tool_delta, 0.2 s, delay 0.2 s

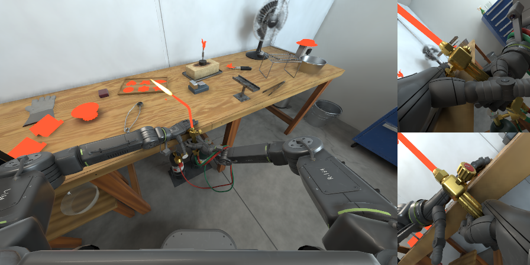R -68 504 359, -95 -5 -32, -32 -6 95, 0, tips 19 54 91, 17 37 54, 5 33 53, -8 31 50, -17 29 46. L -57 504 415, 36 89 28, -68 45 -57, 81, tips 89 15 58, 14 -123 76, 3 -128 86, -15 -122 82, -33 -103 72. Base. Head 0 49. Camera 1241, 0 75 66, 100 0 0

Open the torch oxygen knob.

R499502498500499499500t501510493i500501498m500501499r500503498l500502498 L500503518496499500500t500500500i512506509m500500500r500499499l500501500 B500500500
